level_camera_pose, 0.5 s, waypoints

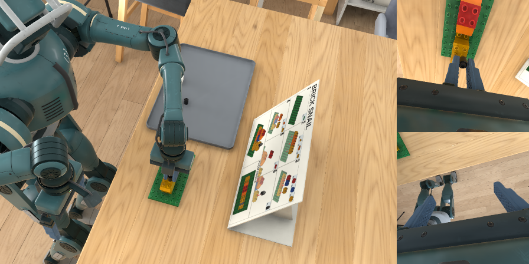R -206 915 438, 0 100 0, -28 0 -96, 110. L 15 1142 664, 0 100 0, 96 0 -26, 14. Base. Camera 1241, 7 81 58, 100 -8 0
R449729360500600500472500404110 L504785416500600500596500474014 B500500500

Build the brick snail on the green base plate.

L504789416500600499597500474000
